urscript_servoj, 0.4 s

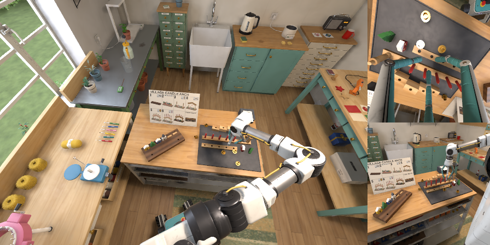R joints 39 93 -61 110 84 -68 -34, 387 -571 126, -1 0 -100, 60 80 -1, 41, tips 0 -28 199, 23 13 199, -23 13 199. Torso joints 479. Base. Camera 51 -28 1175, 51 -23 -83, -40 -91 0
servoj([0.6765, 1.6221, -1.0689, 1.9268, 1.4645, -1.1896, -0.5911])
rq_move(195)
set_thumb([0.000, -0.028, 0.199])
set_index([0.023, 0.013, 0.199])
set_middle([-0.023, 0.013, 0.199])
set_torso([0.479])
set_base([0.000, 0.000, 0.0000])

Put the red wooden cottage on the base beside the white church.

servoj([0.6104, 1.6865, -1.1403, 1.7418, 1.5793, -1.0259, -0.9799])
